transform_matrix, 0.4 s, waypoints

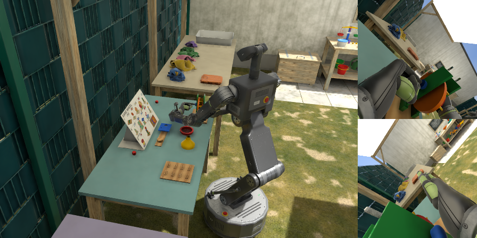R 547 -41 130, 99 13 0, 13 -99 0, 29, tips 56 104 74, 27 143 97, 4 153 102, -17 145 97, -40 123 85. L 532 82 112, -32 -95 4, -94 32 -6, 0, tips 21 -44 80, 17 -48 125, 6 -44 75, -10 -40 67, -22 -38 60. Base. Camera -1195 1392 1282, 71 -48 -52, -55 -84 2
right matrix: 0.004 0.133 0.991 0.547 -0.001 -0.991 0.133 -0.041 1.000 -0.001 -0.004 0.130; gripper: 0.029; thumb: 0.056 0.104 0.074; index: 0.027 0.143 0.097; middle: 0.004 0.153 0.102; ring: -0.017 0.145 0.097; little: -0.040 0.123 0.085
left matrix: -0.048 -0.945 -0.324 0.532 0.054 0.321 -0.945 0.082 0.997 -0.063 0.036 0.112; gripper: 0.000; thumb: 0.021 -0.044 0.080; index: 0.017 -0.048 0.125; middle: 0.006 -0.044 0.075; ring: -0.010 -0.040 0.067; little: -0.022 -0.038 0.060
base: 0.000 0.000 0.000

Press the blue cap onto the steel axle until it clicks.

right matrix: 0.005 0.284 0.959 0.564 0.001 -0.959 0.284 -0.020 1.000 -0.001 -0.005 0.129; index: 0.027 0.143 0.096; ring: -0.017 0.144 0.097
left matrix: -0.047 -0.945 -0.323 0.533 0.053 0.320 -0.946 0.083 0.997 -0.062 0.035 0.112; middle: 0.006 -0.043 0.075; little: -0.023 -0.038 0.061
